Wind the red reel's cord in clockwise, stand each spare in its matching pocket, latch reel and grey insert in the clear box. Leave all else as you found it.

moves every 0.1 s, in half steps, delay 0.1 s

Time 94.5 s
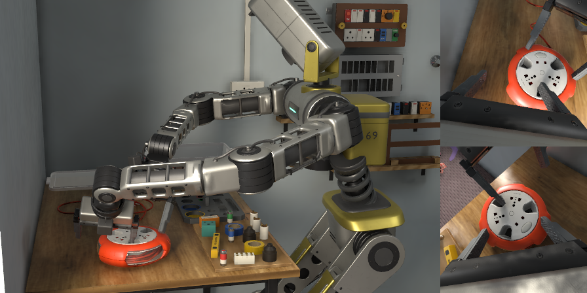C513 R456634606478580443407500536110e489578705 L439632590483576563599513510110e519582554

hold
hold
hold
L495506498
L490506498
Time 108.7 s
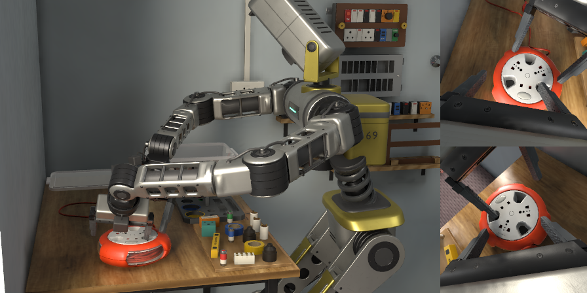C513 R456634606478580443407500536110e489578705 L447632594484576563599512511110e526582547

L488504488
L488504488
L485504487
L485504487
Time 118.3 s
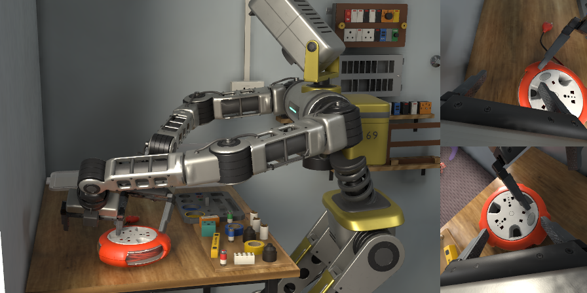C513 R456634606478580444407500536110e489577705 L430632600484577561599513509109e509581567

L501510526
L500510524
L503510525
L496504495500500500500
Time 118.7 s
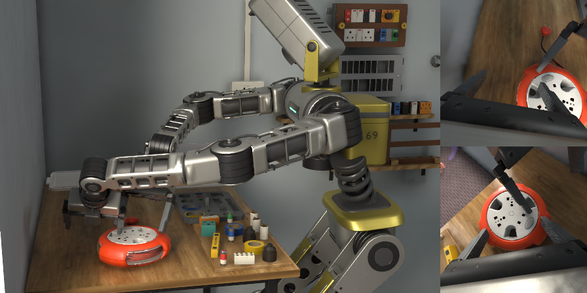C513 R456634607478580444407500536110e489577705 L430632603484577561599513509109e510581566

hold
hold
L497508499
hold
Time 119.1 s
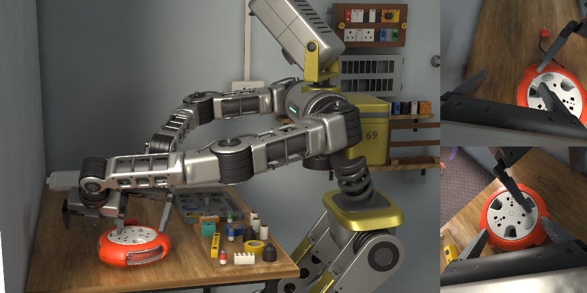C513 R456634607478580444407500536110e489577705 L430632602484578561599513508110e510581566

hold
R501532506 L502488499
R502514510 L509470500
R506496524 L520458500
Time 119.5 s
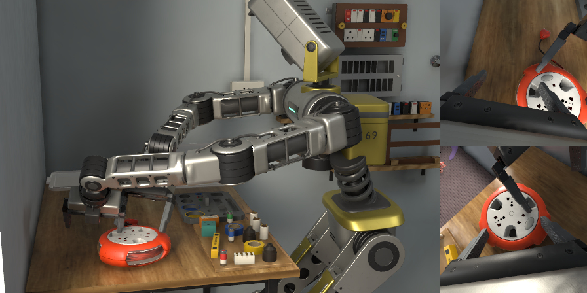C513 R456634607479580444407500536110e489577705 L431630602484577561599513509110e510581565

R513478538 L527462501
R515466537 L518478501
R513468534 L507494501
R506484519
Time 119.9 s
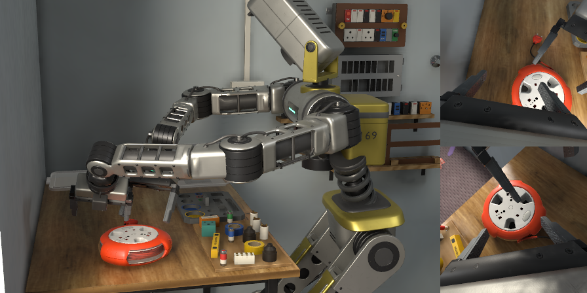C513 R459629614479582446407500536110e488574711 L435623602484578561599513509110e515578558

hold
hold
R500502500
hold
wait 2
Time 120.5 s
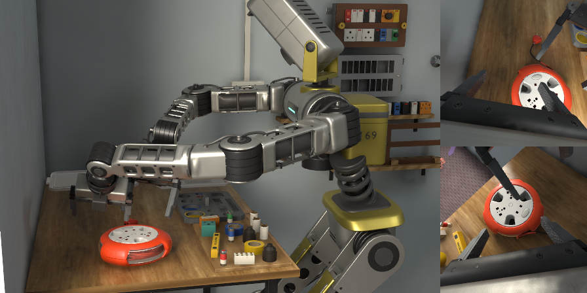C513 R459627615480582446407500536110e488573714 L435623602484577561599513509110e515578558

hold
L502500499
R500500500 L503498501
L503498501
hold
L500500500
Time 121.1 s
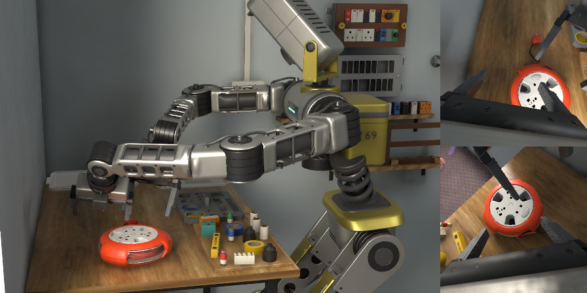C513 R459627615480582446407500536110e488573714 L435623602484577561599513509110e515578558

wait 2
R500490500 L508500490
R498476501 L523502472502498499500
R496484491 L534504458503496501500
R491514476e501506473 L538508454503496503500
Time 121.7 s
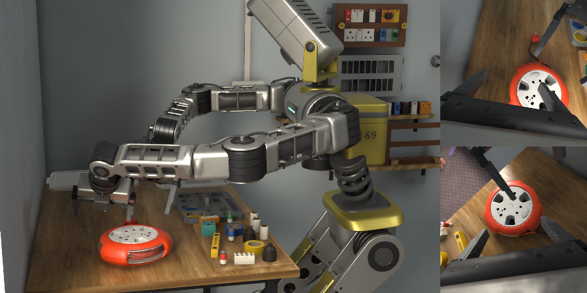C513 R459625615480582446407500536110e488571714 L437623600484577561599513509110e517578555

R489538466e502516457 L531518462503496501500
R487540466 L516530477502498499500
R491528476 L506526493
L502514499
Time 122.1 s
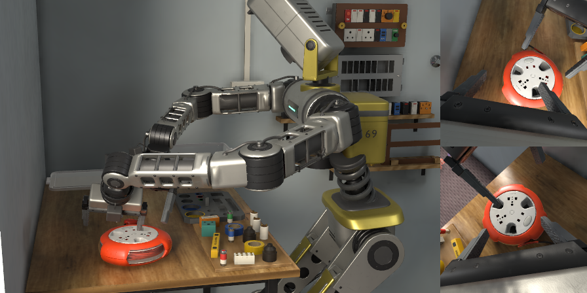C513 R457630609480582446407500536110e488574707 L443627592482576562598514512110e525579548

R499502498
hold
hold
hold
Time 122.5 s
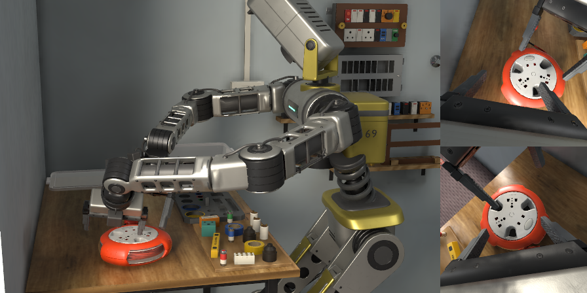C513 R456631608480582446407500536110e488575706 L444628592482576562598513512110e525580548

R502504499
R502514499
R503522501
R501522502
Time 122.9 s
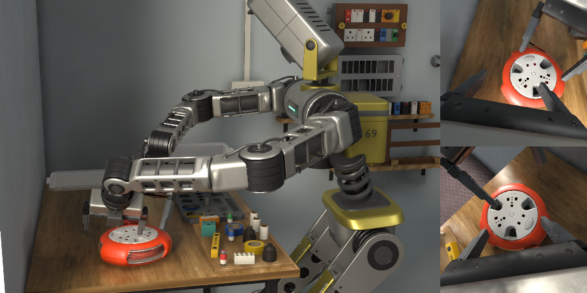C513 R457633608480582446407500536110e488576705 L444628592482576562598513512110e525580548

R501522502
R501528502
R501532502
hold
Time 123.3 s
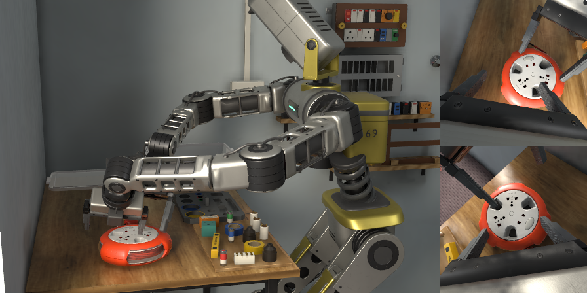C513 R457634608479581445407500536110e489577706 L444628592482576562598514512110e525580548

hold
R501534502 L497512499
R501536502 L497520499
R501540502 L497522499
R501544502 L500520500
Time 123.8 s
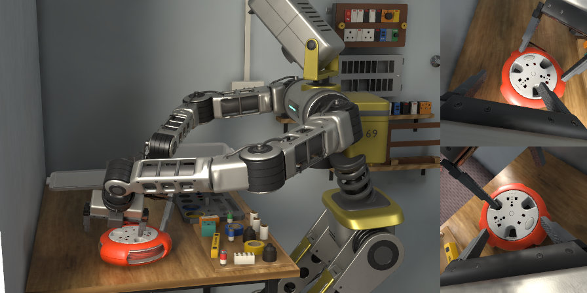C513 R457634608479580445407500536110e489577706 L444630592482576562598514512110e525580548

R501546502 L510514507
L517508514
L521504521502500499500
R501548502 L516506526
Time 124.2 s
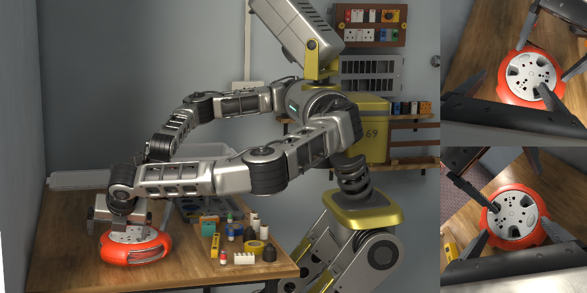C513 R457634608479580444407500536110e489578706 L446632594482576562598514512110e526581547

L511506530
L504506533
L498506534
L491506533
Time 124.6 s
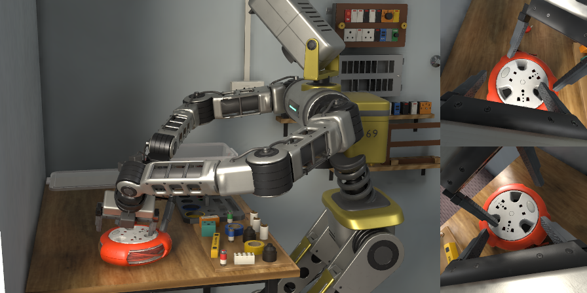C513 R457634608478580444407500536110e489578706 L449632601481576563598514513109e528582546

L485506531
L482506528
L486504517
L493504503
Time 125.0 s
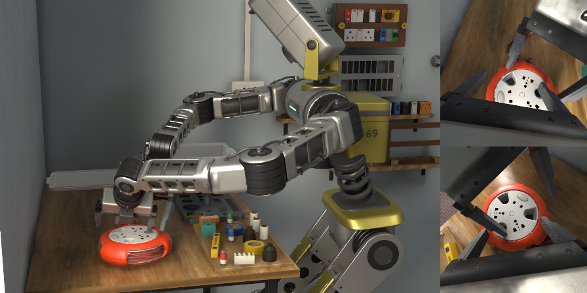C513 R457634608478580444407500536110e489578706 L447632607482576563598513512110e524582549

L503504488
L510504474
L509504467
L506504464500500500500
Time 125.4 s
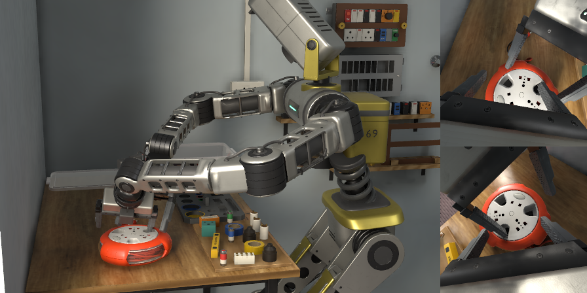C513 R457634608478580444407500536110e489578706 L448632606482576563598514512110e526582548

L499504463
L495504465
L495504478
L495506489
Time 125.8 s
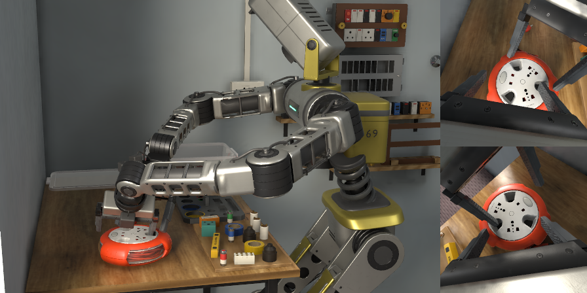C513 R457634608478580444407500536110e489578706 L449632599481576563598514512110e528582546

hold
L497506497
R501550502
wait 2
L495506494
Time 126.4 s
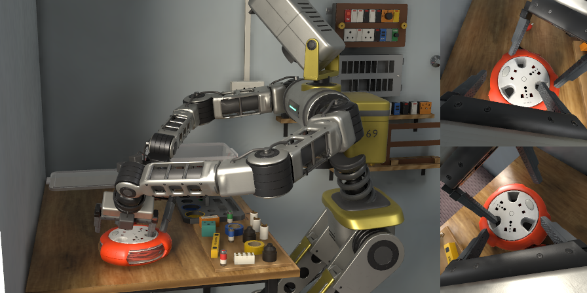C513 R457634608478580444407500536110e489578706 L449632598481576563598514513110e528582546

L493506490
L492506486
L491506484
L489506485
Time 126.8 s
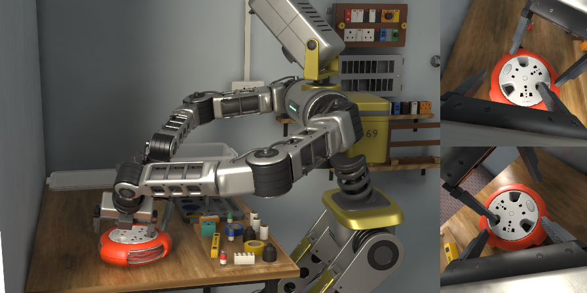C513 R457634608478580444407500536110e489578706 L448632597482576563598514512110e528582546

L489506485
L488506483
L486506484
L486506484
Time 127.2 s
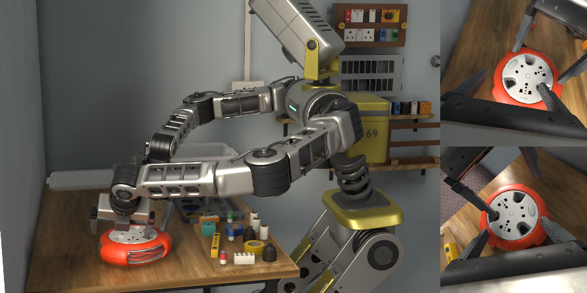C513 R457634608478580444407500536110e489578706 L447632595482575563598513512110e527582547

L484506485
L484506485
L484506485
L482504484
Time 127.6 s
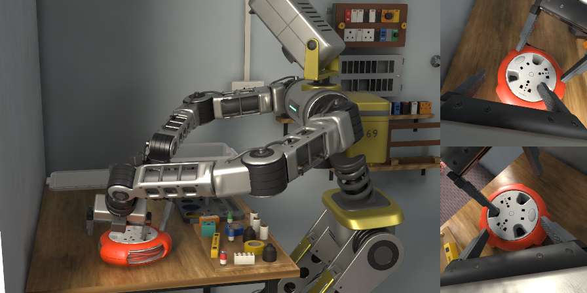C513 R457634608478580444407500536110e489578706 L445632594482575563598513512110e525582548

L481504487
L481504487
L482504489
L479504488
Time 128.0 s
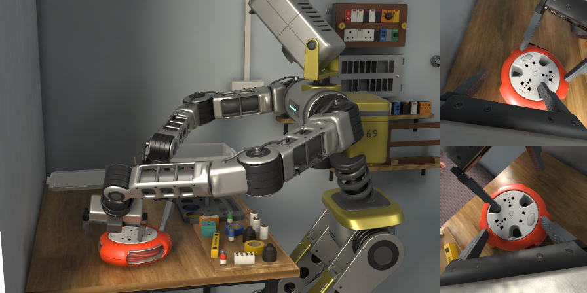C513 R457634608478580444407500536110e489578706 L443632593483575563598513512110e523582550

L478504490
L478504490
L479504492
L479504492
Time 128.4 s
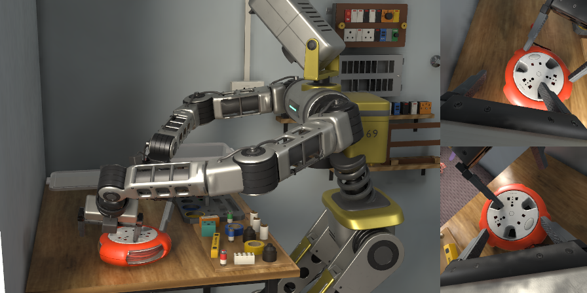C513 R457634608478580444407500536110e489578706 L441632592483576563599512512110e521582552

L478504495
L478504495
L478504495
L477504497
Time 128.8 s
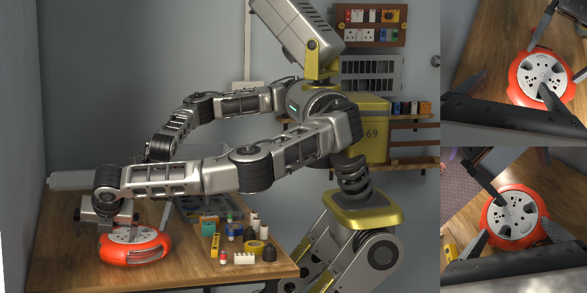C513 R457634608478580444407500536110e489578706 L439632592483576563599512512110e519582555

L477504497
L476504500
L477504504
L479502507
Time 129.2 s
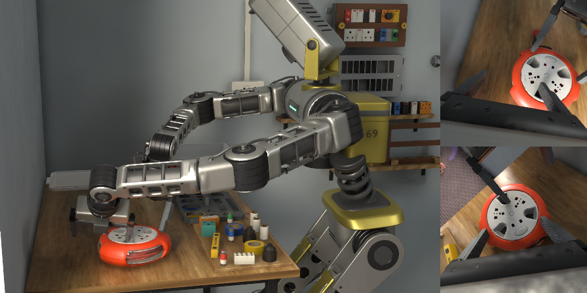C513 R456634608478580444407500536110e489578706 L436632592483576563599512512110e516582557

L481504506
L482504508
L484506509
L487506510
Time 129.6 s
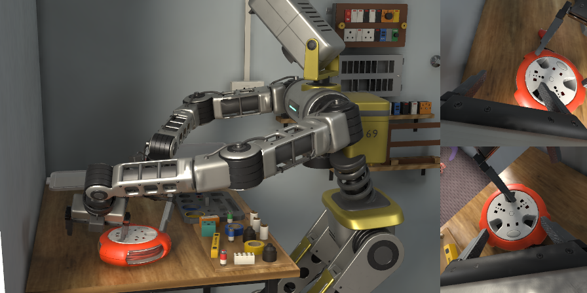C513 R456634608478580444407500536110e489578706 L433632593482576563598513512110e514582560

L487506510
L487506510
L490506511
L490506511
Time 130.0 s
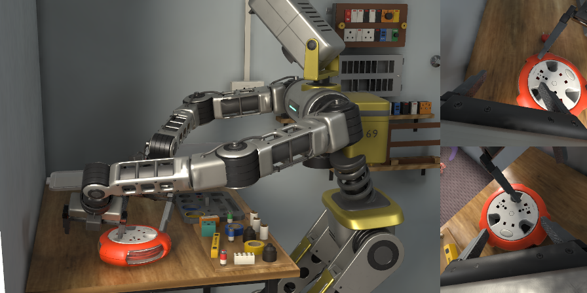C513 R456634608478580444407500536110e489578706 L432632595482576563598514512110e513582563

L490506511
L491506513
L492506512
L492506512
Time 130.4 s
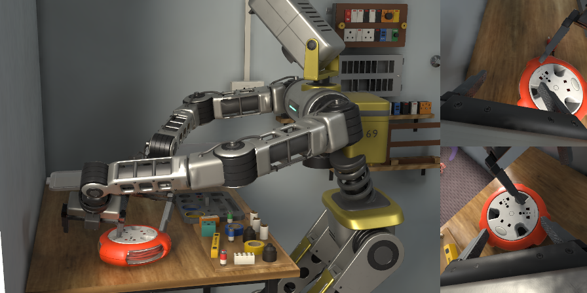C513 R456634608478580444407500536110e489578706 L430632597482576563598514512110e511582564

L492506512
L493506510
L496504511
L494504511
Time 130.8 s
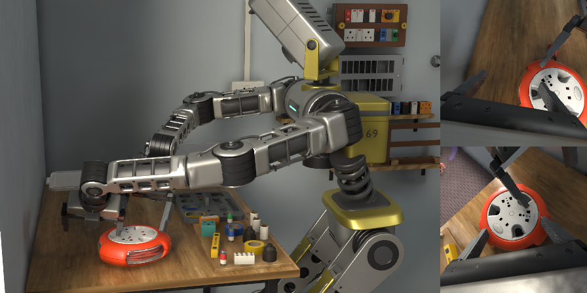C513 R456634608478580444407500536110e489578706 L430632600482576563598514512110e511582565

L495506513
L495506513
L497506512
L497506512
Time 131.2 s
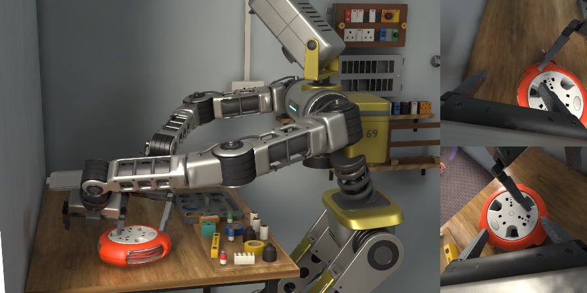C513 R456634608478580444407500536110e489578706 L430632602482576563598514511110e511582565

L497506512
L497506512
L499506512
L500506515
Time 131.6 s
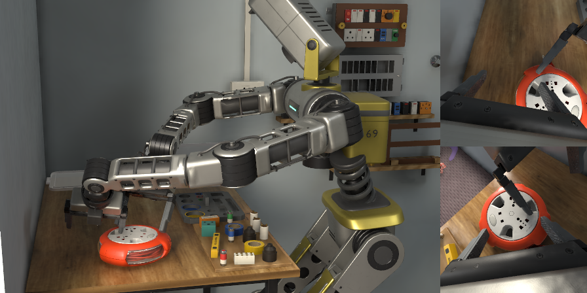C513 R456634608478580444407500536110e489578706 L431632604482576562598514511110e511582564

L503506516
L497504497500500500500
hold
hold
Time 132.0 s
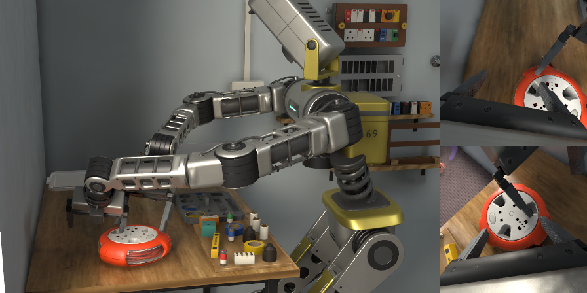C513 R456634608478580444407500536110e489578706 L431631605482577562598515511109e512582564

hold
L496506500
hold
R502548505
R502528505 L497488499
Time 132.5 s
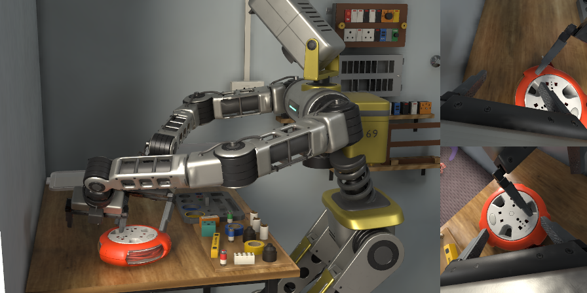C513 R456634608478580444407500536110e489578706 L431631605482576562598514511110e512582564

R502502505509500496495 L499466498
R513470523509504496500 L517448490496508500500
R527438545506510495490 L546446479488518503500
R539422572507518492500e494436569 L575448468481526506500
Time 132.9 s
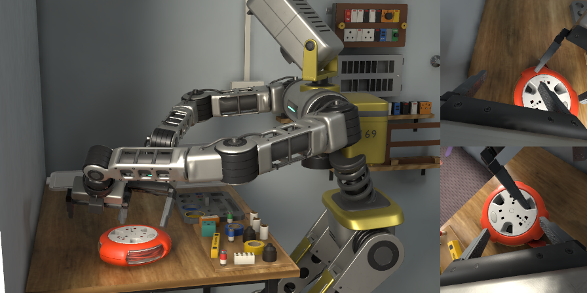C513 R458629611479582448408500538095e488576707 L433624603484578561599514507110e513579561

R551426593510524489489e502432581 L595454459476534506500
R559430605512528488500e509434582 L605458455474538505500
R560432609512528488490e517440585 L606460454471538504500
R560432609512528488500e523444580 L606458454472540506500
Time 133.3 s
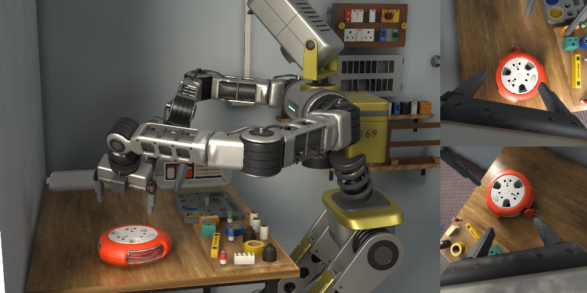C513 R469614630476587457416504554074e488562723 L453614595493587549596518480110e524572548

R560432609512528488490e529448579 L606458452474540505500
R562432608512528488500e536450574 L605458450474540505500
R562432608512528488490e542452573 L604456453473540503500
R562432608512528488500e548454572 L604454453471540504500
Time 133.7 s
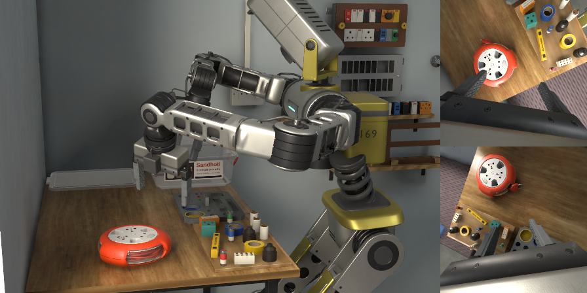C513 R480601650476591468427505569064e494551740 L473606586500594534587517454110e538566538

R562430608512528488490 L603454451472540506500
R562430608512528488500 L601456452474538505500
R562432608512528488491 L596458454474536505500
R561434604512528488500 L581462461477532504500
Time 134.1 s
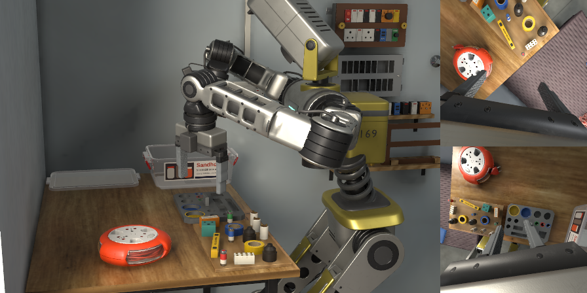C513 R495584676478596481446504584035e506543756 L497595575501599511568507427110e553563532

R558436599512526488495 L565470468483526501500
R549446583510522489500 L539484480489516500500
R539458566507516492500 L515494493
R522474538504510494500 L502500499499502498500
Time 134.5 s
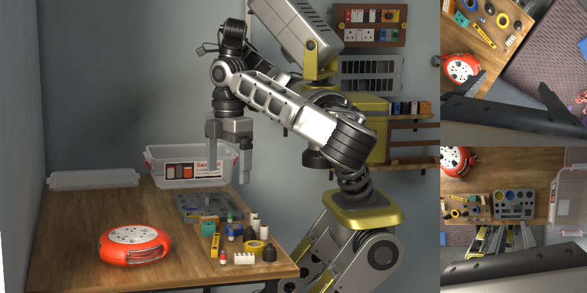C513 R506572695483598492461501592030e518540767 L509590569500600500555500417110e563563530

R509490516
hold
hold
hold
B500500508
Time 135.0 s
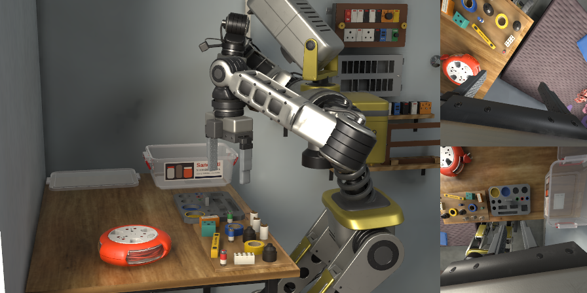C513 R508570698484599493464501593030e521540770 L509590569501600500555500416110e563563530

B500500524
R499500498 B500500542
L501500497 B500500554
B500500558
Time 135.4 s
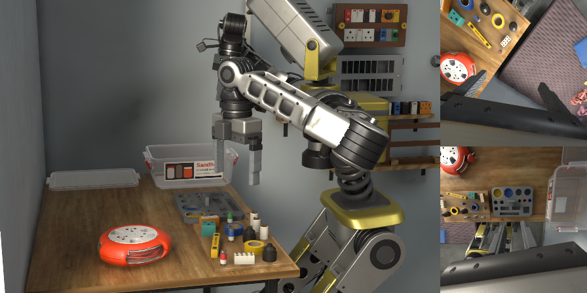C513 R506570694485599492458501591030e514540766 L515590565501600500560500420110e571563529

L502500499 B500500554
B500500541
B500500523
L498500501 B495500506
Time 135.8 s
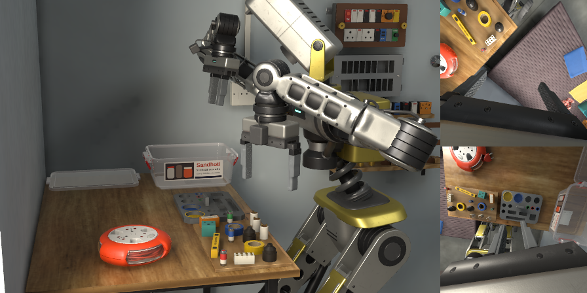C513 R502570681486599490444501583030e499540754 L531590555500600500572500430110e592563529

L496500502 B483500499
B468500498
B454500500
B446500500
